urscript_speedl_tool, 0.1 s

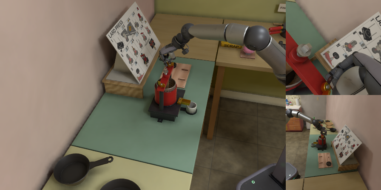R 77 734 1087, 0 100 0, -97 0 23, 0, tips 18 37 68, 15 38 104, 5 36 62, -8 34 55. Base. Camera 943, -3 65 76, 100 5 0

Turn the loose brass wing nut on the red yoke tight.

speedl(in_tool([-0.063, -0.010, -0.004, 0.01, 0.01, 0.23]), a=5)
rq_move(255)
set_thumb([0.000, 0.000, 0.000])
set_index([0.000, 0.000, 0.000])
set_middle([0.000, 0.000, 0.000])
set_ring([0.000, 0.000, 0.000])
set_base([0.000, 0.000, 0.00])
